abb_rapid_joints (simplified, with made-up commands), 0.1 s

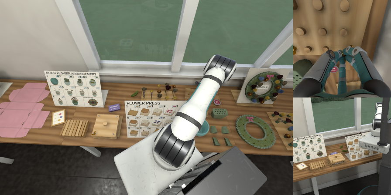R joints 67 67 68 0 42 28, 316 -621 66, 2 -6 -100, -10 -99 5, 7, tips 0 -9 147, 15 -5 146, 9 13 146, -5 9 148, -9 -2 148. Torso joints 807. Base. Camera 3 143 943, 49 -30 -82, -52 -86 0
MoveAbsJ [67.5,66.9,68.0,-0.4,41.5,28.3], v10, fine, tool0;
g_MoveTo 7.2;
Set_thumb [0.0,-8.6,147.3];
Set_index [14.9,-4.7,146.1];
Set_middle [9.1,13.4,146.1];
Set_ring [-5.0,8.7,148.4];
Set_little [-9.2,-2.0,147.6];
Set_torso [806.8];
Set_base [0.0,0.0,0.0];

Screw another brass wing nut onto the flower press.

MoveAbsJ [65.0,56.3,80.3,0.0,33.2,25.0], v500, fine, tool0;
g_MoveTo 0.0;
Set_thumb [0.0,3.3,140.3];
Set_index [1.7,-0.5,139.0];
Set_middle [1.5,2.0,138.6];
Set_ring [4.3,-6.1,136.9];
Set_little [5.8,2.0,137.6];
Set_base [0.1,0.1,0.0];
